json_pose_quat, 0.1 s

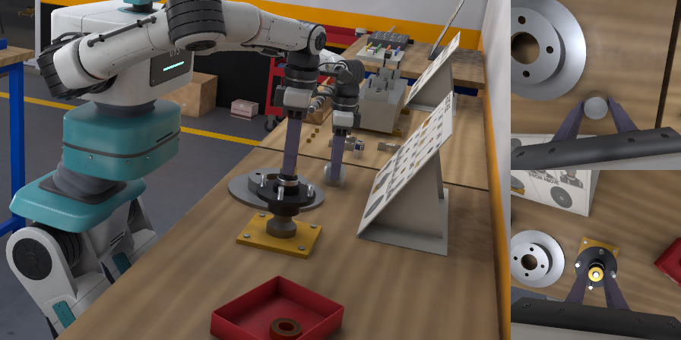R 432 -35 162, 0 0 -100, 18 -98 0, 34. L 462 345 35, 0 0 -100, -22 98 0, 57. Base. Camera 733 -1310 625, -26 90 -35, 94 31 10
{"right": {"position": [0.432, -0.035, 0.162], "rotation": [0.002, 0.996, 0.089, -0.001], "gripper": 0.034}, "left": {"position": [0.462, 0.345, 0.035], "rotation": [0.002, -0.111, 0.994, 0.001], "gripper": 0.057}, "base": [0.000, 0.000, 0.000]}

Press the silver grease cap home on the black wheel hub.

{"right": {"position": [0.432, -0.034, 0.159], "rotation": [0.002, 0.996, 0.089, 0.000], "gripper": 0.020}, "left": {"position": [0.463, 0.344, 0.035], "gripper": 0.043}}
